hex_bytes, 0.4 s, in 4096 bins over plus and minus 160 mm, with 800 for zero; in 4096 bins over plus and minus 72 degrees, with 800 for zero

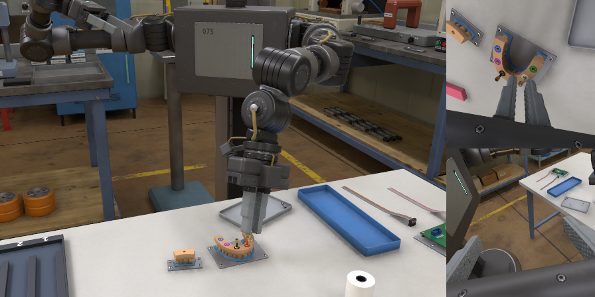R -271 140 1213, 89 42 -18, -15 -10 -98, 110. L 52 427 699, -13 91 -39, 83 32 46, 12. Camera 480, 0 37 93, 100 0 0

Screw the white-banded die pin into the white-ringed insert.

8008008008008008000007FF8067FF8007FF2C4E34
